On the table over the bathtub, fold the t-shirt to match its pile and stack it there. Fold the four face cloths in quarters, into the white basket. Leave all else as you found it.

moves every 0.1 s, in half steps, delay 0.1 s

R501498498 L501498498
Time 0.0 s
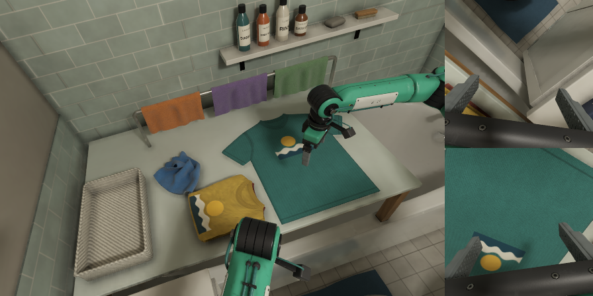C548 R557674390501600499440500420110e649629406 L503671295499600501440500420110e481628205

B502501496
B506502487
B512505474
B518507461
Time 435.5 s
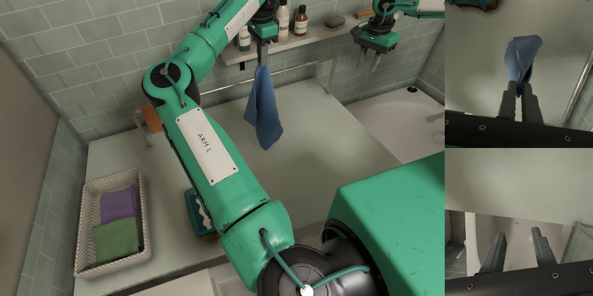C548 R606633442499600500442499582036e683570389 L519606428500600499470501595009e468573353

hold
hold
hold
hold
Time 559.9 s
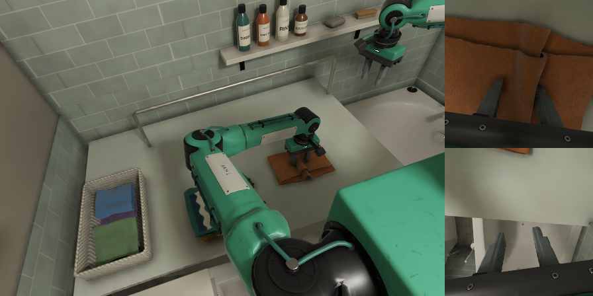C548 R608638432500600500447500585039e688568385 L551702405500600500403500475034e474624358

L497504497
L497504497500500500492
hold
hold
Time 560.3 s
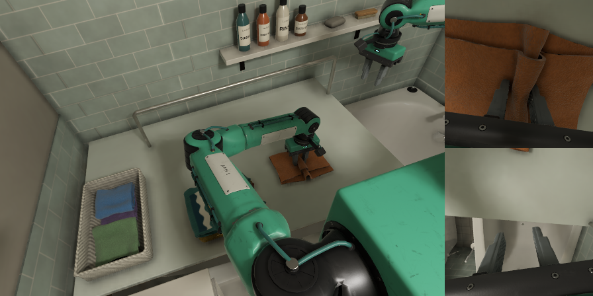C548 R608638432500600500447500585039e688568385 L551703404500600500403500475027e474624358

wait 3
L499502497500500500494
L499502497500500500490
L499500497500500500490
L497500497500500500491
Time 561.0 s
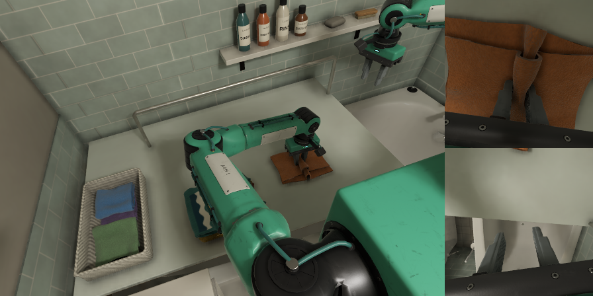C548 R608638432500600500447500585039e688568385 L551702405500600500403500475016e474624358

hold
L499502497500500500494
L499502497500500500494
L497500497500500500495
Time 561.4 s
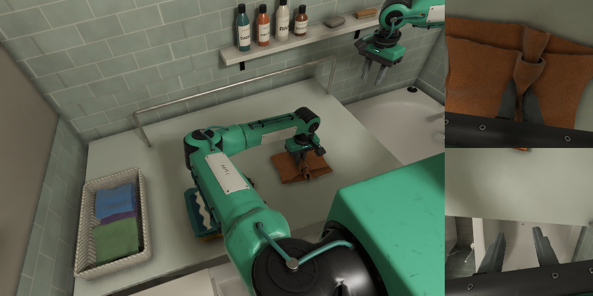C548 R608638432500600500447500585039e688568385 L551702404500600500403500475010e474624358

L497500497500500500495
L499500497500500500495
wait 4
L498488499
L498472499
L497454497501500498500
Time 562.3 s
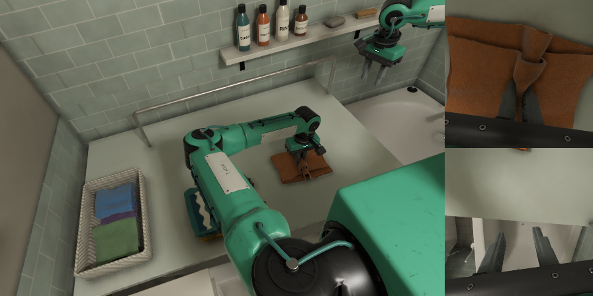C548 R608638432500600500447500585039e688568385 L551700405500600500403499475009e473623358

L497442497
L499436497501494498500
L499436497500488500500e494464504
L496438498500484500500
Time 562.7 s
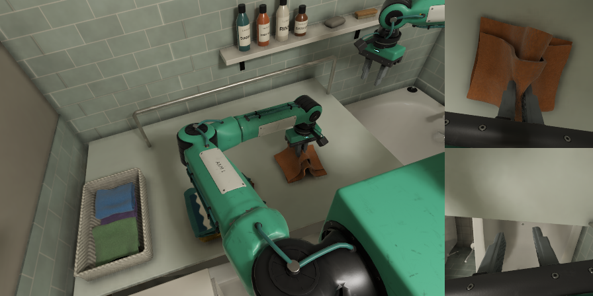C548 R608638432500600500447500585039e688568385 L550687404500600500404500471009e471616358

L495438497500482500500
L492438494500480500500
L490440493500478500500
L487444494500476500500
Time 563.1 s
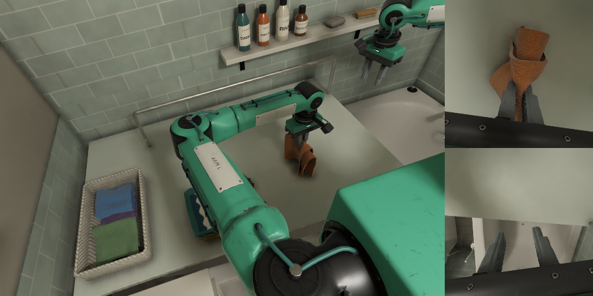C548 R608638432500600500447500585039e688568385 L549672404500600500410500456009e468610358

L485450493500472500500
L481458493500470500500
L476464489500468500500e481482489
L471468487500468500500e479480488
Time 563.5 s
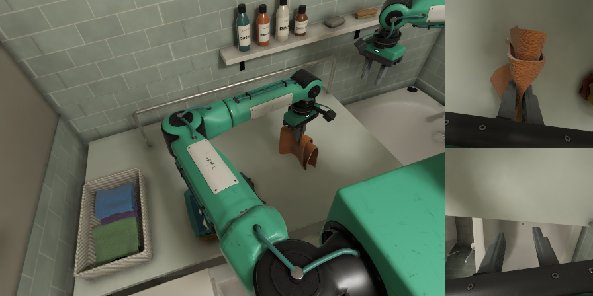C548 R608638432500600500447500585039e688568385 L545665403500600501421501439009e464606356

L464470483500468500500e471484482
Re494502504 L458474481498470499500e466490478
L454474481498470499500
L451478477500468500500
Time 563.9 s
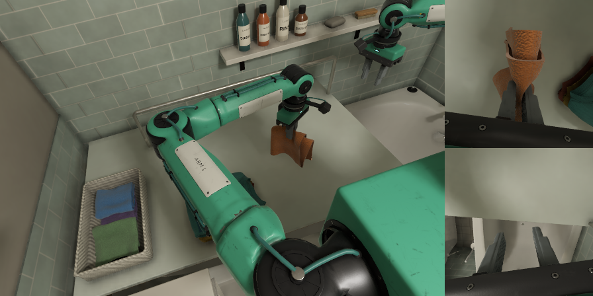C548 R608638432500600500447500585039e688568385 L537659399501600500437500423009e457602351

L446480478500468500500
L445484477500470500500
L445490475499474502500
L456494480499478502500
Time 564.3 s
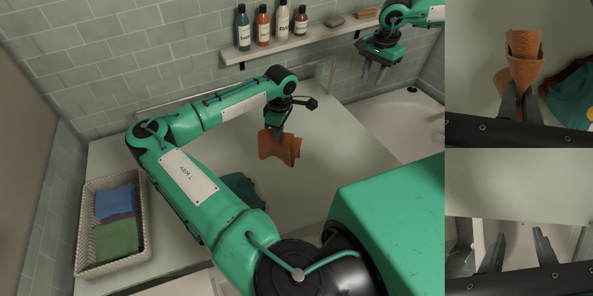C548 R608638432500600500447500585039e688568385 L524656395500600500456500410009e447601343

L471496487500484500500
L485498493
L495500496
hold
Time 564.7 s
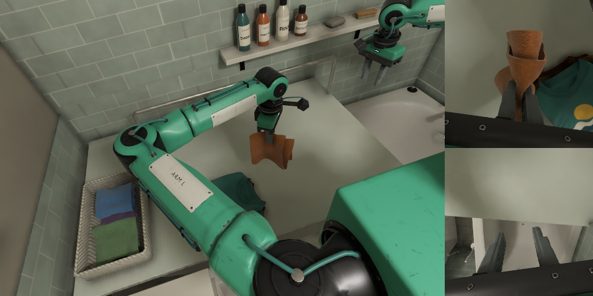C548 R608638432500600500447500585039e688568385 L521656394500600500461500408009e444601340

hold
hold
hold
L499498497500498500500
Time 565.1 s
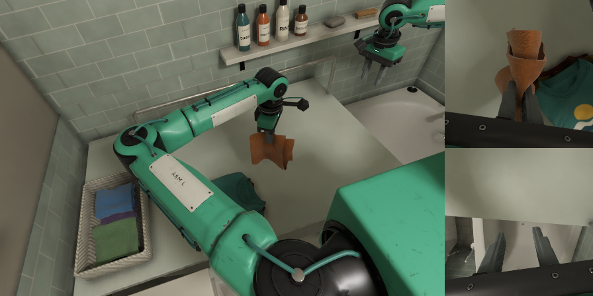C548 R608638432500600500447500585039e688568385 L521656394500600500461500408009e444601340

hold
hold
hold
hold
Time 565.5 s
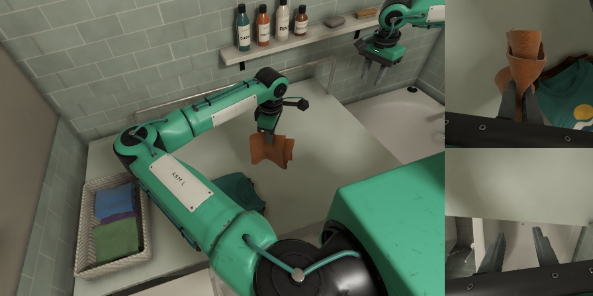C548 R608638432500600500447500585039e688568385 L521656394500600500461500408009e444601340

hold
hold
hold
hold
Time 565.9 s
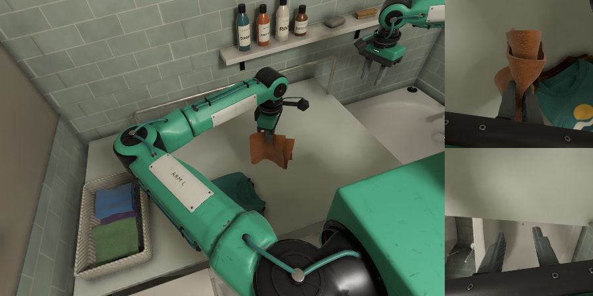C548 R608638432500600500447500585039e688568385 L521656394500600500461500408009e444601340

L484496492500496500500
Re495502502 L469494486500492500500e481492480
L452492480498488499500
L441490475497486501500
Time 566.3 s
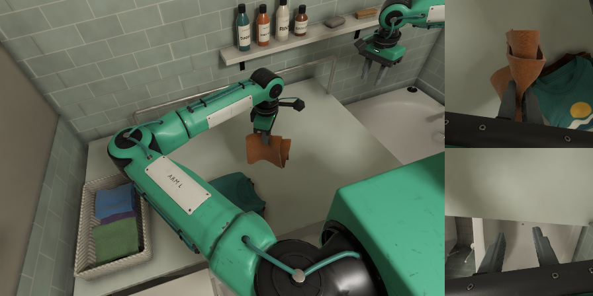C548 R608638432500600500447500585039e688568385 L513655391500600499467499406009e440600336

L436490471497486501500
L437492469497484501500
L437492469496484500500
L440492468496484500500
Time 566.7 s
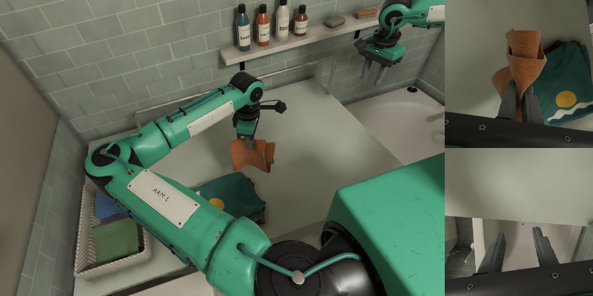C548 R608638432500600500447500585039e687568385 L501653386500600497476497403009e432600325

L440492468497484501500e472494452
Re494496504 L441492466497484503500e472492450
L441492466497484503500e474498451
Re496510505 L442494464496484500500e475500449
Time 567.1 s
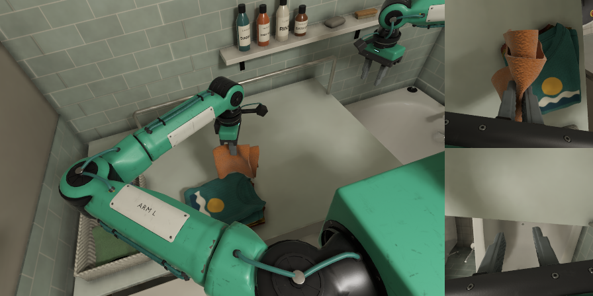C548 R608638432500600500447500585039e687567385 L488652379500600495487495401009e425599314

L442494464496484500500
L442496463497484501500
L444496463497484501500
L445498462497486501500
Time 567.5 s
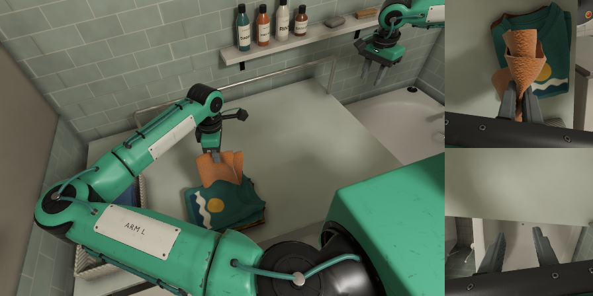C548 R607638432500600500447500585039e688568385 L475651372501600493499493400009e420599301

L445498462495486502500
L443498461495488502500
L446498460494490499500
L450498455494492499500
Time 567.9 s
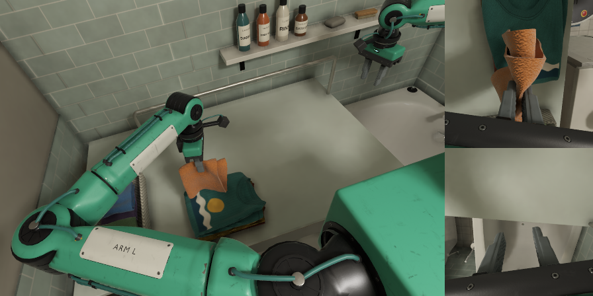C548 R607638432500600500447500585039e688568385 L463651364501599489507489401009e416600288

L452498451494492499500
L453498450496492500500
L455498449496492500500
L456498447494492499500
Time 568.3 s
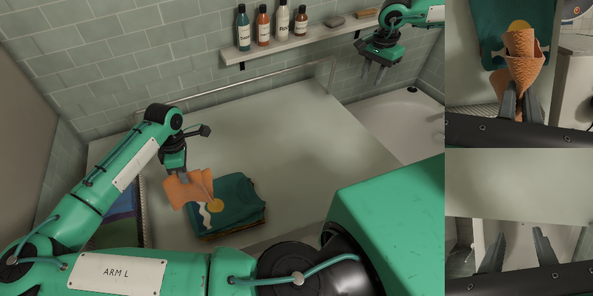C548 R607638432500600500447500585039e688568385 L452651353502599486512486402009e415600275

L458498448494492499500
L458498448494492499500
L459500446494492499500
L460500444494492499500
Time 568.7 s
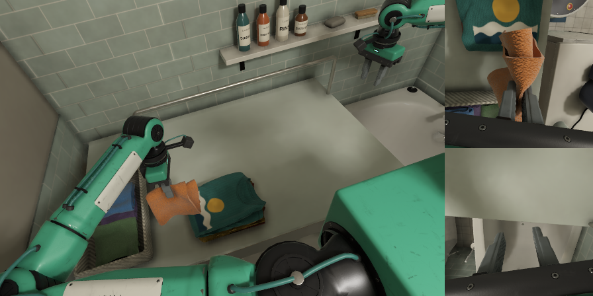C548 R607638432500600500447500585039e687568385 L443652342504598482517481403009e415601262

L460500444494492499500
L459500446494494499500
L458500448494492499500
L458500448493492501500
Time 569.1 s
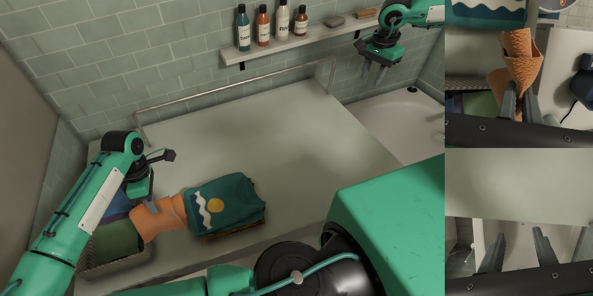C548 R607638432500600500447500585039e687568385 L433652331506597478522477405009e416601250

L455500449493492501500
L455500451494494499500
L455502451494496499500
L455504451494496499500
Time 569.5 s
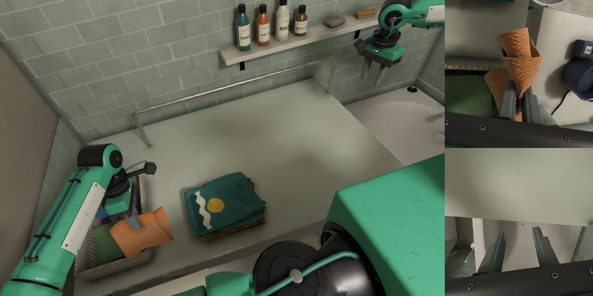C548 R607638432500600500447500585039e687568385 L423653320507596474526473407009e419601241

L455506451494496499500
L456508451e509504471
Re499504502 L455512453496498500500e509508476
L454516457494496499500
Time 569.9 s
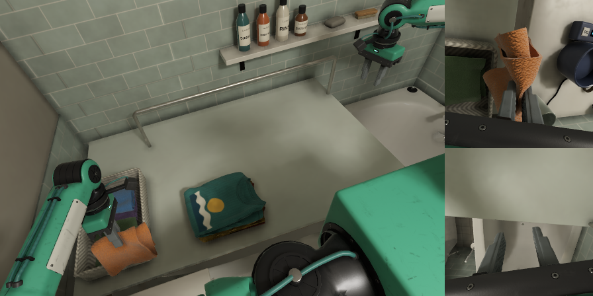C548 R607638432500600500447500585039e687569385 L412655310509595471527470409009e421602233

L451518462492496498500
L450524466492498498500
L451530477490498498500
L454536490488498497500
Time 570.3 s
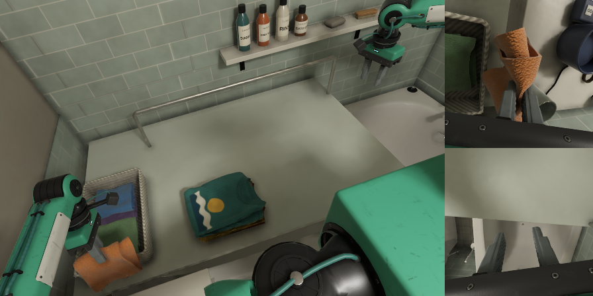C548 R607637432500600500447500585039e687569385 L401661303512593466528464411009e422602233

L461542504484500497500
L472542518480500495500
L481536533478500494500
L484528545478500494500
